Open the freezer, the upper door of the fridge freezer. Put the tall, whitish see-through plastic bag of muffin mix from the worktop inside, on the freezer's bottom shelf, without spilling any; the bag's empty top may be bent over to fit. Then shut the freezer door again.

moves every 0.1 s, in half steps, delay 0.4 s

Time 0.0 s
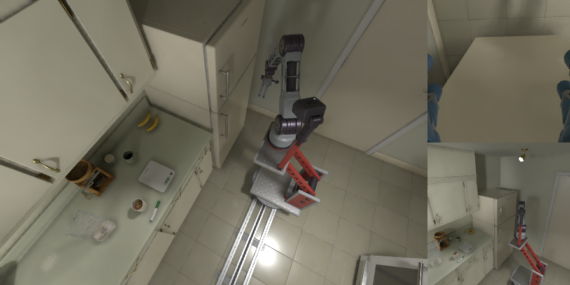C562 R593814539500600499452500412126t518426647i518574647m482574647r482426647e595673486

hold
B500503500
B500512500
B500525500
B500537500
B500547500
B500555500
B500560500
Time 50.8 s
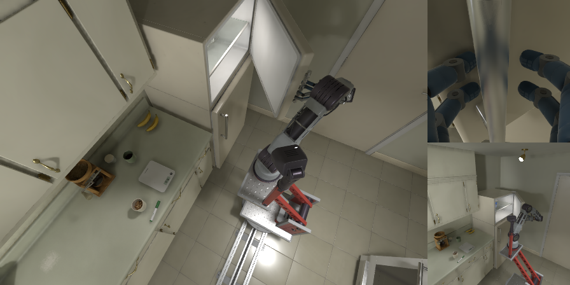C562 R607721452409520536537500593042t518471646i518529646m482529646r482471646e605650383

R388500491500496500500
R389500495t500499500
R389500499500498500500t500499500
R388500503t500500501
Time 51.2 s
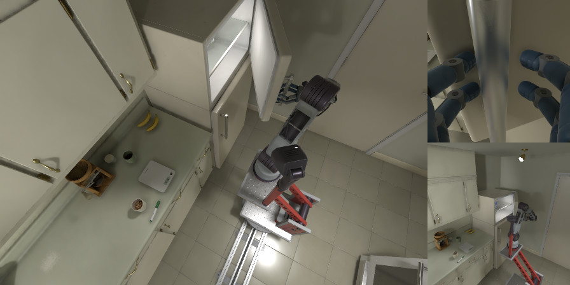C562 R580721446406521528529500596043t518470647i518529646m482529646r482471646e588644377

R389500509t500500501
R391500513t500501500
R390498517500504500500t500500499
R389498521500506500500
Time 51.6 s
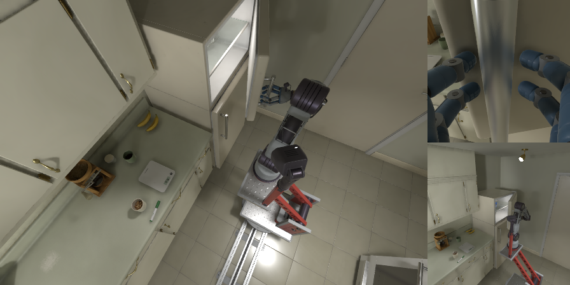C562 R559721445406521527527500596043t518470647i518529646m482529646r482471646e580642372

R391498528500506500500
R396500532500506500500
R410500531
R427498527502504500500
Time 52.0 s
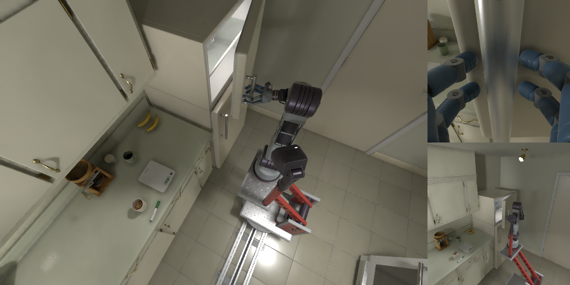C562 R532721448406521527528500596042t518471647i518529646m482529646r482471646e571641366

R446498522502504500500
R459498518500504502500
R472500514
R478500511500502500500
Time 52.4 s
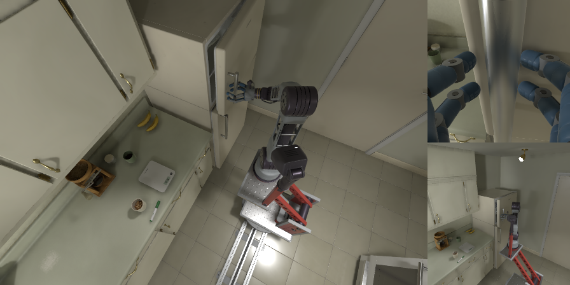C562 R512721453407521530531500595043t518471646i518529646m482529646r482471646e569641367

R487500506
hold
Ri500503503
hold
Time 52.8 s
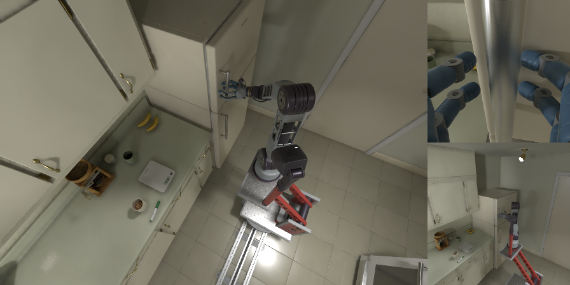C562 R503721457408521532533501594042t518471646i518528645m482529646r482471646e567641370

R492498501t500498500i500506503m500503500r500497500
R505496497t500494500i500511503m500506500r500494500
R521492493t500491500i500516503m500509500r500491500
R545488485t500490500i500520501m500511500r500489500
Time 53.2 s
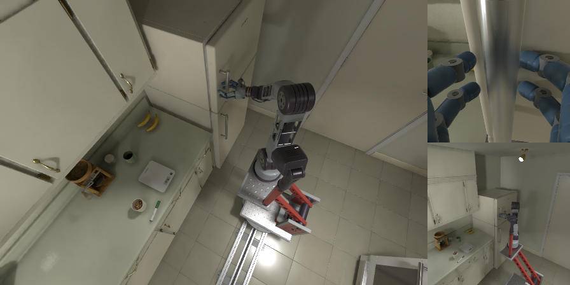C562 R502721457408520534535501594041t518471646i518527644m482529646r482471646e567641370

R564486478t500489500i500512499m500512500r500488500
R577484471500498500500t500489500i500508499m500512500r500488500
R583482472t500489500i500506499m500512500r500488500
R579482472500498500500t500489500i500508500m500512500r500488500
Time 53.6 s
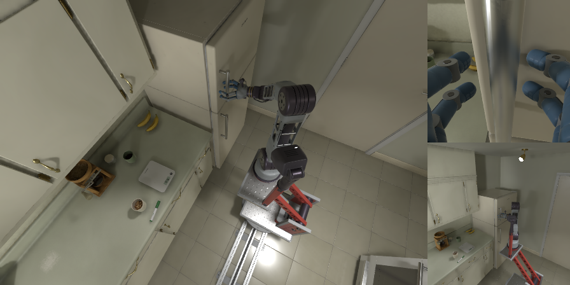C562 R505720456408521533534500594060t518463646i518539648m482535646r482464646e568641368

R571484474t500489500i500510500m500512500r500489500
R556488480500498498500t500489500i500511500m500511500r500489500
R541490486t500489500i500511500m500511500r500489500
R521496493500498500500t500490500i500512500m500511500r500488500
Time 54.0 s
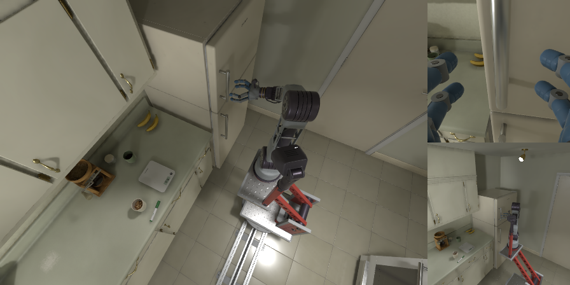C562 R522716450408520532533500594085t518450647i518550647m482550647r482450647e569641361

Rt500492501i500512500m500511500r500489500
Rt500492500m500508500r500492500
hold
Rr500499500
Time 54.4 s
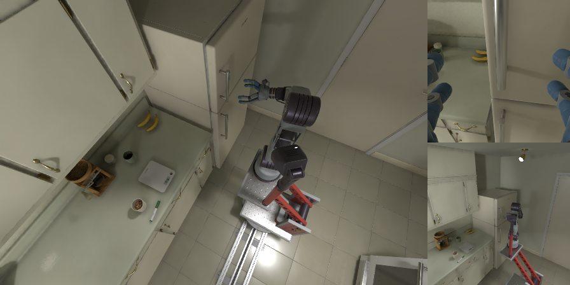C562 R533714446407521531532500595117t518434647i518566647m482566647r482434647e569640357

hold
hold
hold
hold
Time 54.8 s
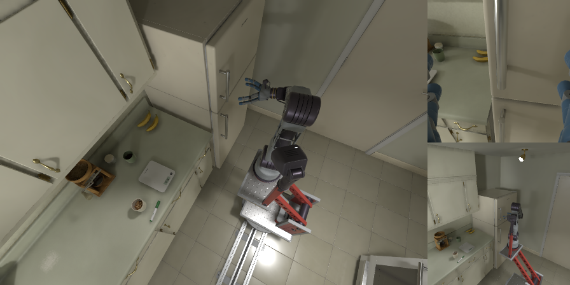C562 R533714446407521531532500595126t518426647i518574647m482574647r482426647e569640357

hold
hold
hold
hold
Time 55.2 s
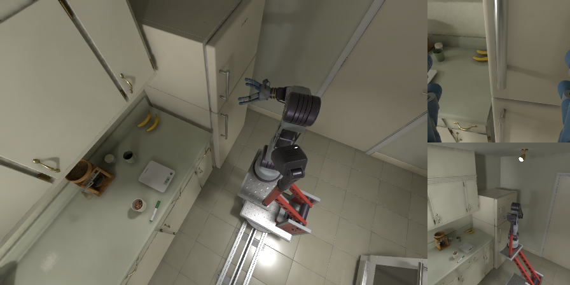C562 R533714446407521531532500595126t518425647i518574647m482574647r482426647e569640357

hold
hold
hold
hold
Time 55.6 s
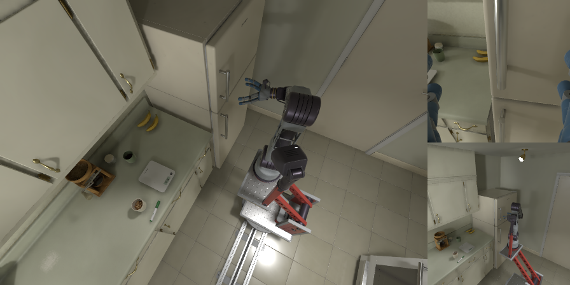C562 R533714446407521531532500595126t518425647i518574647m482574647r482426647e569640357

done
